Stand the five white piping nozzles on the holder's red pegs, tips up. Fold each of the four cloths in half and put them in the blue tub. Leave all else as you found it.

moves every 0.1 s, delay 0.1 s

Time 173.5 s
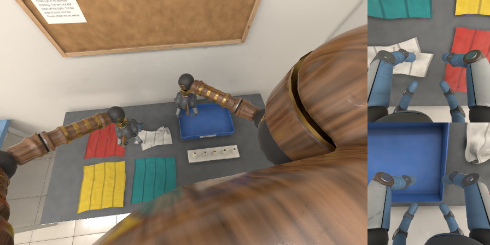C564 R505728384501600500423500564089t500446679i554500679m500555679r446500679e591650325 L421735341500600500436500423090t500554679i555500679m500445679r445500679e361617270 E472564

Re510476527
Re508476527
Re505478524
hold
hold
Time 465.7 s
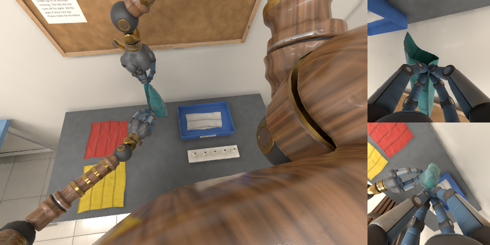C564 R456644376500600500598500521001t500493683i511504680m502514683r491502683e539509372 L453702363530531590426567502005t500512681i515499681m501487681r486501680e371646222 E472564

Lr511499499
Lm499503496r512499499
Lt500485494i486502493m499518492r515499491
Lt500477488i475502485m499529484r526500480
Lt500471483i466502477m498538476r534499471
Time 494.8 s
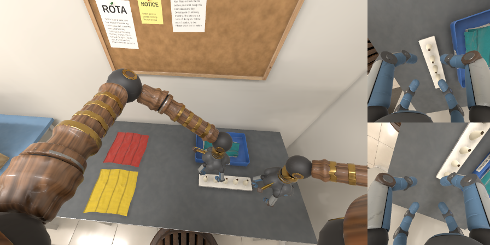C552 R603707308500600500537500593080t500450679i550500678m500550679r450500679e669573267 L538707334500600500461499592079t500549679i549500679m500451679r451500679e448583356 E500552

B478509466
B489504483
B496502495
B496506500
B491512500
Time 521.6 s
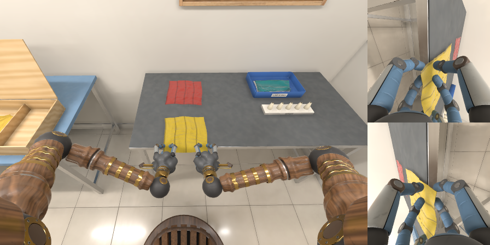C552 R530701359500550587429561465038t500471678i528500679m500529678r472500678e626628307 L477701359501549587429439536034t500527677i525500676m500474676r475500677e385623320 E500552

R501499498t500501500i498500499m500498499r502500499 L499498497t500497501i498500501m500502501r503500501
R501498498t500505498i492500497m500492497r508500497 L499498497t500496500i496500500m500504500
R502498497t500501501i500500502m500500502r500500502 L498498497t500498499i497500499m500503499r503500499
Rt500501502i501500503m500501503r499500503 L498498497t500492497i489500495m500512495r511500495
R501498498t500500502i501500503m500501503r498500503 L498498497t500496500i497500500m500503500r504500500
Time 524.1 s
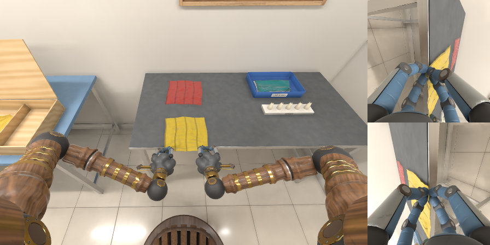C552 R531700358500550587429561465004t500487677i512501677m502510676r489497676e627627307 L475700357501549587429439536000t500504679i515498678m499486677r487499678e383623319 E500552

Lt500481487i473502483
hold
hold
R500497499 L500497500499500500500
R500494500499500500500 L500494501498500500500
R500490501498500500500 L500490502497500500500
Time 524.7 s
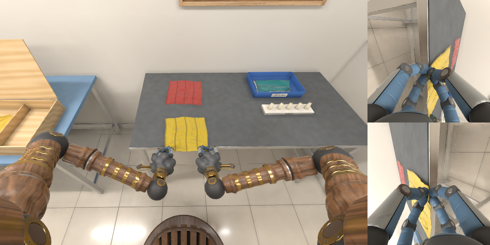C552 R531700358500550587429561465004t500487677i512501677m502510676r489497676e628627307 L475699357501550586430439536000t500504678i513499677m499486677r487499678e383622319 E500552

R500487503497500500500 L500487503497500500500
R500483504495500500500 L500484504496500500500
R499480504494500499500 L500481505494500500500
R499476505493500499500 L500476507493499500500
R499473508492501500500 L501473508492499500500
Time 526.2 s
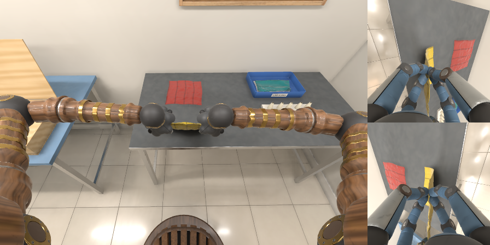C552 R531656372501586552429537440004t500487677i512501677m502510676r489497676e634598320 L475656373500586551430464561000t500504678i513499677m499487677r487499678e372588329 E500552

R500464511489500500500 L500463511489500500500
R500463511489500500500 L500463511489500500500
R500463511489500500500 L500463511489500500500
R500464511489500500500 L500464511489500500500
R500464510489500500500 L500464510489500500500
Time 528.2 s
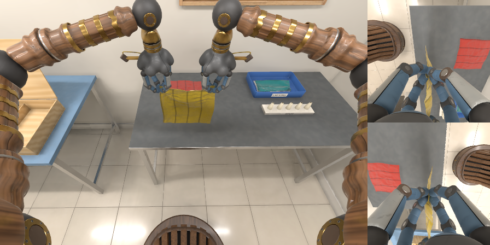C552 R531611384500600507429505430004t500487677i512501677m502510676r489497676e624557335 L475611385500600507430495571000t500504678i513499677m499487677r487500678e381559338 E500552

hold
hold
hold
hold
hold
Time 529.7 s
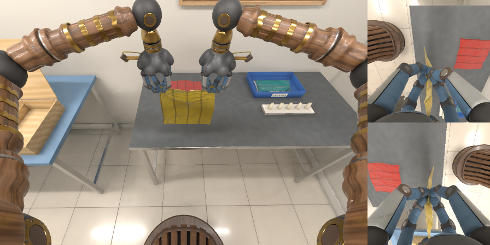C552 R531611384500600507429505430004t500487677i512501677m502510676r489497676e624557335 L475611385500600507430495571000t500504678i513499677m499487677r487500678e381559338 E500552

hold
B501499500
B504495500
B509489500
L502500500 B513484500
L504500501499500501500 B517479500
B522474499
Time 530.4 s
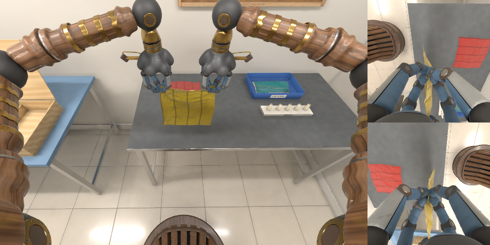C552 R531611385501600507429506430004t500487677i512501677m502510676r489497676e625557336 L476611385501600507430495571000t500504678i513499677m499487677r487500678e382559339 E500552

B526469499
B529464499
B532461500
B535458500
B537454499
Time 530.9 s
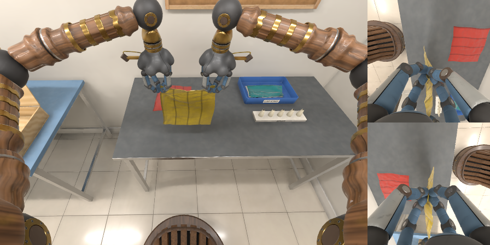C552 R531611385500600507429505430004t500487677i512501677m502510676r489497676e624557335 L475611385500600506430495571000t500504678i513499677m499487677r487500678e382559339 E500552

B540451499
B542449499
B543448499
B543447499
B544446499
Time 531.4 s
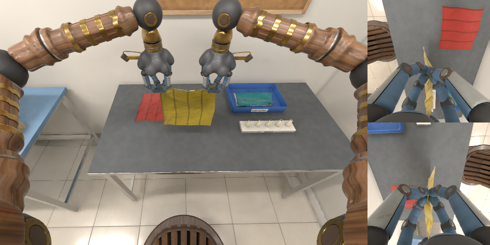C552 R531611385500600507429505430004t500487677i512501677m502510676r489497676e624557335 L475611385500600506430495571000t500504678i513499677m499487677r487500678e382559338 E500552

B544446499
B543447499
B542449499
B541450499
B540452499
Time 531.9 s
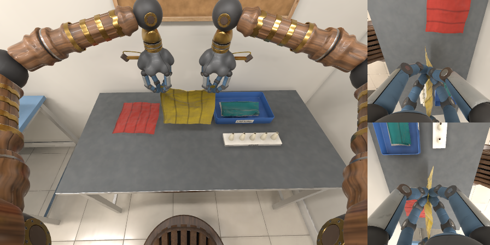C552 R531611384500600507429505430004t500487677i512501677m502510676r489497676e624557334 L475611385500600506430495571000t500504678i513499677m499487677r487500678e381559338 E500552

B537455499
B534459499
B531463500
B528466500
B524470500
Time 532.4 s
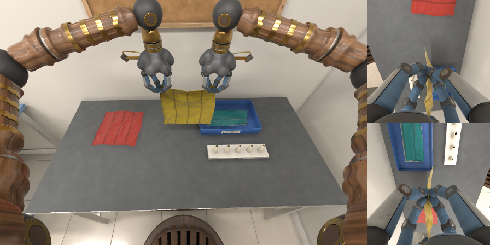C552 R531611384500600507429505430004t500487677i512501677m502510676r489497676e623557334 L475611384500600506430495571000t500504678i513499677m499487677r487500678e381559338 E500552

B520476499
B516481499
B512486500
B507491500
hold
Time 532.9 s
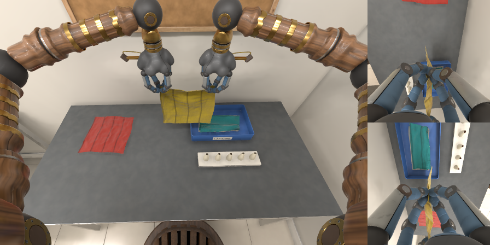C552 R531611384500600507429505430004t500487677i512501677m502510676r489497676e623557334 L475611384500600506430495571000t500504678i513499677m499487677r487500678e381559338 E500552

hold
hold
hold
hold
hold
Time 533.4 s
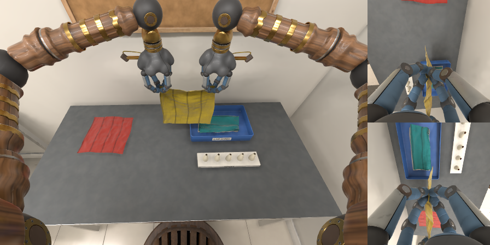C552 R531611384500600507429505430004t500487677i512501677m502510676r489497676e624557335 L475611385500600507430495571000t500504678i513499677m499487677r487500678e382559339 E500552

hold
hold
hold
hold
hold
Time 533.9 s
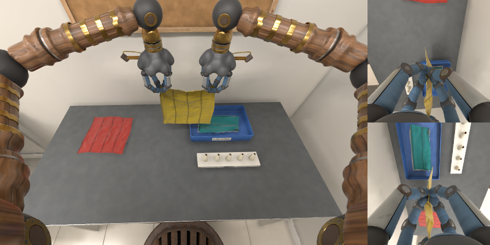C552 R531611384500600507429505430004t500487677i512501677m502510676r489497676e624557335 L475611385500600506430495571000t500504678i513499677m499487677r487500678e382559338 E500552

hold
hold
hold
hold
hold
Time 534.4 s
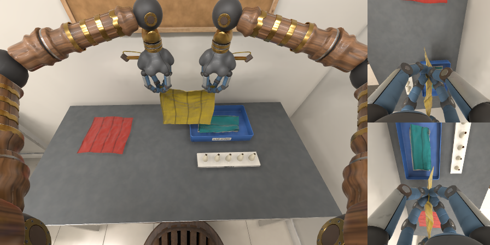C552 R531611384500600507429505430004t500487677i512501677m502510676r489497676e624557335 L475611385500600506430495571000t500504678i513499677m499487677r487500678e382559338 E500552

hold
hold
R502499499 L502499499
R505499499 L505499499
R509500500499500500500 L509499499499500500500
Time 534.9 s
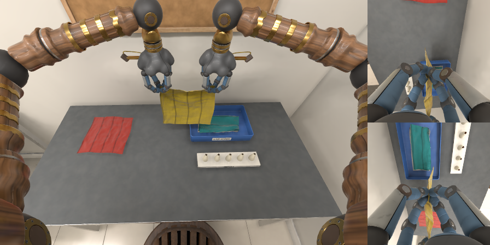C552 R531611384500600507429505430004t500487677i512501677m502510676r489497676e624557334 L476611385500600506430495571000t500504678i513499677m499487677r487500678e382559339 E500552

R512500500498500500500 L512500499498500500500
R515500500498500500500 L516500500498499500500
R519500501498499500500 L519500500498499500500
R523500501497499500500 L522500500498500500500
R526500501497500500500e512502491 L525500500498500500500e523500511
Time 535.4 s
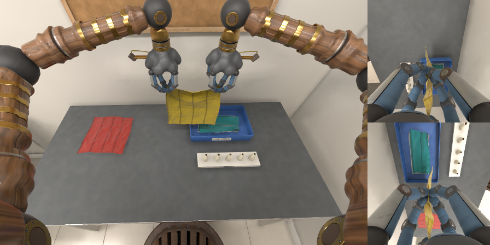C552 R539612385500600504430503429004t500487677i512501677m502510676r489497676e628559331 L483611385500600503429498571000t500504678i513499677m499487677r487500678e389559342 E500552

R529500501498500500500e514499489 L529501500498499500500e528497512
R531501501 L531501500
R532502501499500500500 L532502500
R533502501 L533503499500500499500
R534503500 L534504499
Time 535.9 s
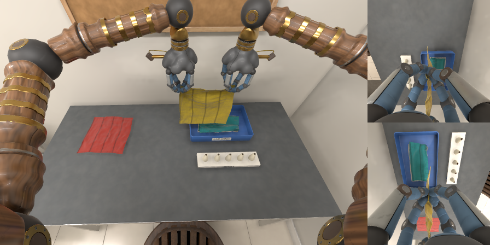C552 R554612386499600500430500429004t500487677i512501677m502510676r489497676e637560324 L499612386499600500429499570000t500504678i513499677m499487677r487500678e403558348 E500552

R534505499500500499500e516504483 L535505499e532500509
R533507499e515503484 L534507499
R532508500e513505486 L531508500
R527511501e511507488 L526511501
R521514502 L522514502
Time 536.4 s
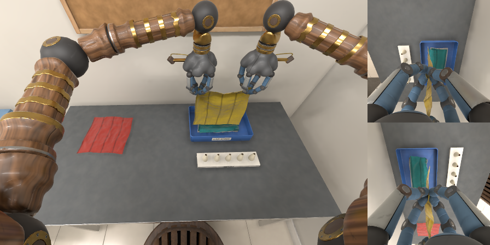C552 R573616387500600500430500429004t500487677i512501677m502510676r489497676e646563314 L517616386500600500429500570000t500504678i513499677m499487677r487500678e419559353 E500552

R515520502 L516521502
R512527503 L511527503
R507531505 L506531505
R502529508 L502530509e506516500
R498528512 L499528512e506513500
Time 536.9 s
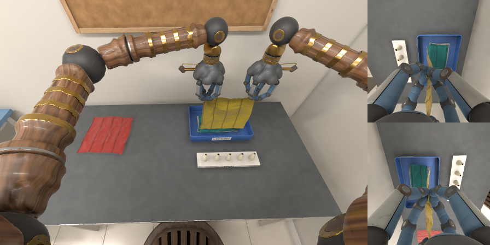C552 R582628389500600500430500429004t500487677i512501677m502510676r489497676e649570310 L526628389500600500429500570000t500504678i513499677m499487677r487500678e428566354 E500552

R498526516 L498526516e508513500
R498524519 L498524518e509512500
R499521520 L498522520
R499520521 L499519521
R498518520 L499518520
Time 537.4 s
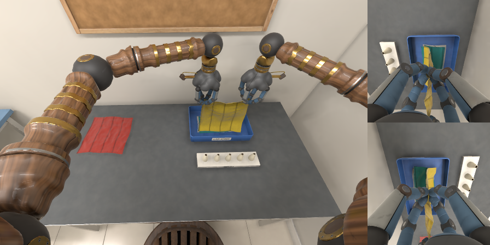C552 R582644399500600499430500429004t500487677i512501677m502510676r489497676e644577315 L526643398500600500429500570000t500504678i513499677m499487677r487500678e431573354 E500552

R499516519e486505514 L499517519
R499516518 L498516518
R499515516 L498515516
R498514514 L499515514
R499512514 L499514513
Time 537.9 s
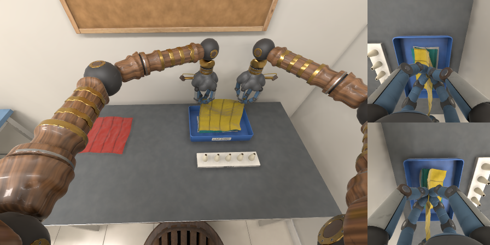C552 R582654409500600499430500429004t500487677i512501677m502510676r489497676e638581321 L526653409500600499429500570000t500504678i513499677m499487677r487500678e437578354 E500552

R499512513 L499512513
R499511511 L499510512
R499510510 L498510510e514501500
R498508509 L498509509e514501500
R498507508 L499507508e514504499
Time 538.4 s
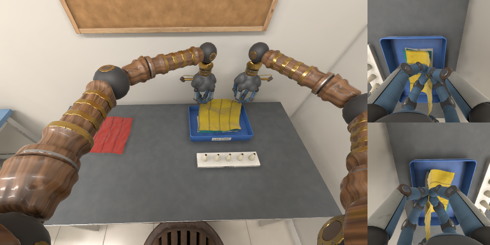C552 R582661417500600500430500429004t500487677i512501677m502510676r489497676e632584325 L526661416500600499429500570000t500504678i513499677m499487677r487500678e443580353 E500552

R499506507 L499506506
R499505506 L499505506
R499504504 L499505505
R499503503 L499504503
R499502503 L499502502
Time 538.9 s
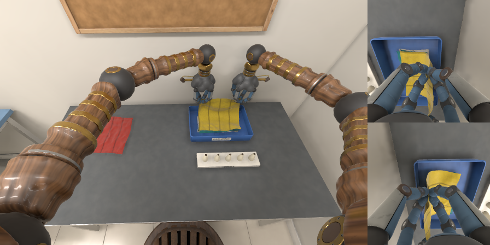C552 R582665421500600500430500429004t500487677i512501677m502510676r489497676e629586327 L526665421500600500429500570000t500504678i513499677m499487677r487500678e447582353 E500552

R499501502 L499500501
hold
L498499499
hold
hold
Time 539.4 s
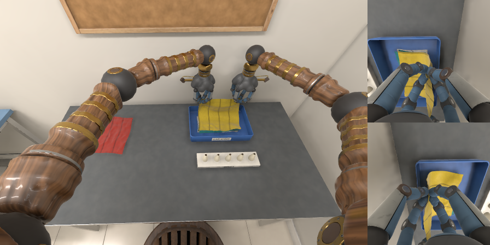C552 R582666422500600500430500429004t500487677i512501677m502510676r489497676e628586328 L526666422500600500429500570000t500504678i513499677m499487677r487500678e448582353 E500552

hold
hold
R498499499 L498499498
hold
R498498498
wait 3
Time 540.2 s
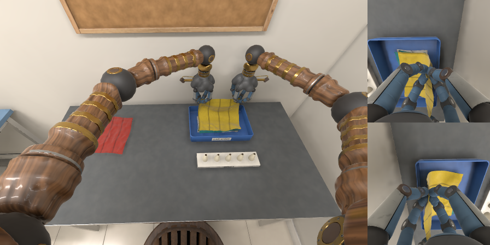C552 R581666422500600500430500429004t500487677i512501677m502510676r489497676e628586328 L526666422500600500429500570000t500504678i513499677m499487677r487500678e447582353 E500552

R499500498 L498499497
R499500496501500500500 L498500495501500500500
R499501492502500500500 L499502492
R499503490502500500500 L500503489502500500500
R499505487502500500500e507504493 L500505487503500500500
R499506485503500500500e510506489 L499506485503500500500
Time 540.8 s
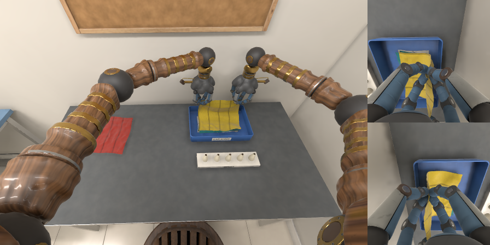C552 R581667420500600502430502429004t500487677i512501677m502510676r489497676e631588325 L526667419500600502429498570000t500504678i513499677m499487677r487500678e444583353 E500552

R499507483504500500500e512508486 L500509482503500500500
R499510481504500501500e512510485 L500511481504500500500
R500511480504500501500 L499512480504500500500
R499511481504500500500 L500512481504500499500
R499512481505500500500 L499514482505500499500
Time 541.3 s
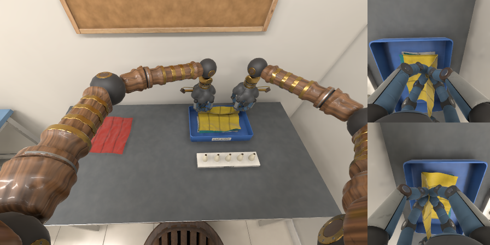C552 R582672411499600510430506429004t500487677i512501677m502510676r489497676e639591317 L526672411499600509429493570000t500504678i513499677m499487677r487500678e437586352 E500552

R499513481505499500500 L499516482505500500500e493507498
R500513481504500500500 L499516483504500500500
R499514482504500500500 L500515484504500500500
R499515484504500500500 L500516485503500500500
R499515485503500500500 L499515486503500500500
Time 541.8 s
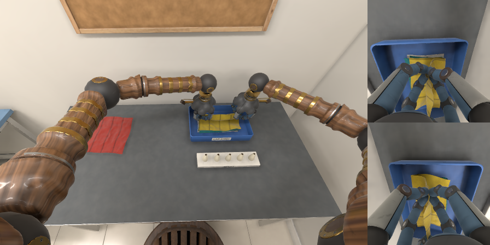C552 R581679402500598518430513430004t500487677i512501677m502510676r489497676e645598307 L526681402500598518428487569000t500504678i513499677m499487677r487500678e431591351 E500552

R499514487503500500500 L498515488503500500500
R499513489503500500500e503508491 L499513489503500500500
R499511491502500500500 L499511491503500500500
R499510492502500500500 L499509493
R498508493 L499508494501501500500
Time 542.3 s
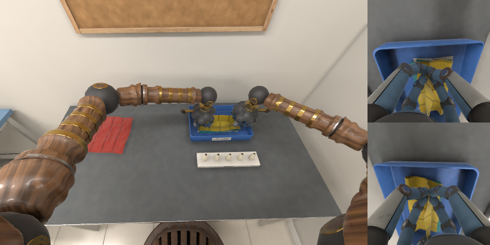C552 R582687396500597524430517431004t500487677i512501677m502510676r489497676e648603300 L526689397500597524428483568000t500504678i513499677m499487677r487500678e430595350 E500552

R499506494501500500500 L500506495501501500500
R499504496501500500500 L499504496501500500500
R499503497 L499502497
L499501498
hold
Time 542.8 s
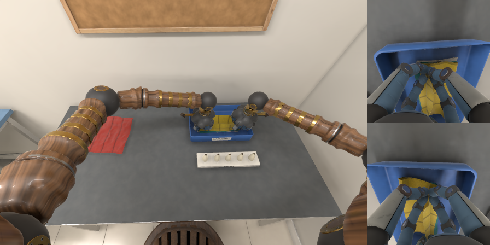C552 R581691394499597526430518431004t500487677i512501677m502510676r489497676e648606297 L526692395499597525429482568000t500504678i513499677m499487677r487500678e429597349 E500552

hold
L499499499501500500500
hold
hold
R499500499 L499500499
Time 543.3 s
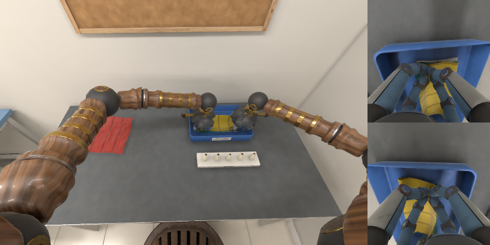C552 R581691394499597526430518431004t500487677i512501677m502510676r489497676e648606297 L526692395499597526429481568000t500504678i513499677m499487677r487500678e429597349 E500552

R499501498i476499484 L499501498i474501483m501525484
R499501498t500510494i484499489m498486490r514503490 L499501498t500490491i483501488m501517489r519500487
R499501498t500501499i496499497m498498498r502503498 L499501498t500499497i491501496m501509497r510500495
Rt500489502i511499502m498513503r487503503 Lt500513501i505500501m501495502r496500501
Rt500485502i516499502m498518503r483503503 Lt500516501i512499502m501487503r488499501
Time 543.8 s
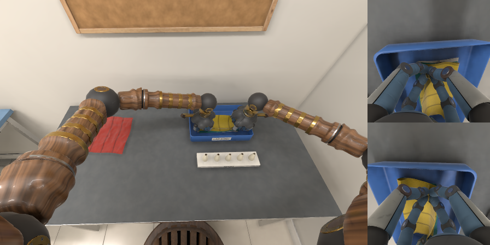C552 R581692394499597526430518431005t500486677i513501677m502511676r489497676e648606297 L526693394499597526429481568000t500506678i513501677m499487677r487501678e430598349 E500552

Rt500486502i516499503m499518503r483502503 L499499499t500524502i517498501m501482502r484499500
Rt500494500i508500501m500509501r492501501 Lt500513500i512500501m500488501r488500500
Rt500499500m500502500 Lt500505500i505500500m500495500r494500500
Rt500501500m500499500r501500500 Lr499500501
Li499500500m500501500
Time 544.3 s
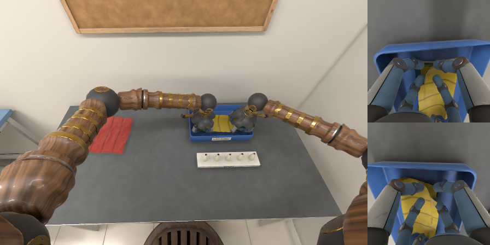C552 R581692394499597526430518431037t500472679i528500679m500528679r472500679e648606297 L526693394499597526429481568037t500528679i528500679m500472679r472500678e430598349 E500552

hold
Lr501500500
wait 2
R500496498 L499497498e502496501
R500493497 L499494497
R500490496 L500489497
R500487496500500499500 L500487496499500499500
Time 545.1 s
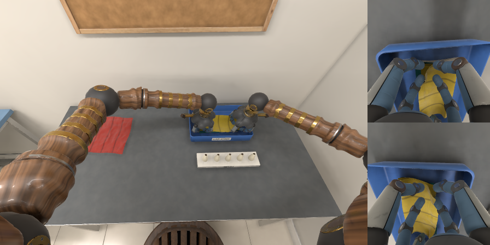C552 R581691393499597526430518431035t500472679i528500679m500528679r473500679e649606296 L526692394499597526429481568035t500527679i527500679m500473679r473500679e429597349 E500552

R500483495 L500483495
R499479495499500499500 L499480494499500500500
R496475495498500500500 L497475494498500500500
R493472495497500500500t500497500i503500500m500503500r497500500 L496472493497500500500t500502500i502500500m500497500r497500500
R489467494496500500500t500491500i509500500m500509500r491500500 L491468492496499500500t500508500i508500500m500492500r492500500e492484503
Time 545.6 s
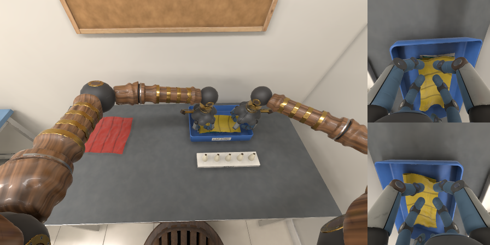C552 R581680391500597524430517431035t500472679i528500679m500528679r473500679e650601297 L526681391500597524429484568035t500527679i527500679m500473679r473500679e427593350 E500552

R484464492495500500500t500488500i512500500m500512500r488500500 L488465489494500500500t500512500i512500500m500488500r488500500e489482503
R480467491494500500500 L484466489494500500500e484484501
R476473490494500500500 L481472489494500500500e484487500
R474481490495500500500t500499500 L478480490495500500500
R473489490496500500500 L477488491496500500500
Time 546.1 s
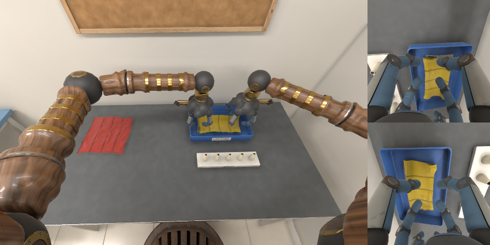C552 R571664386500599515430511430060t500460679i539500678m500539679r461500679e649593304 L519665386500599515429490569059t500539679i539500679m500461679r461500679e419584351 E500552

R471493491497500500500e485495521 L475492491496500500500
R469493491497500500500e483496522 L473492491
R466493492497500500500 L470493491497500501500
R463494492497500500500 L468494492497500501500
R461496492 L466494492497500500500
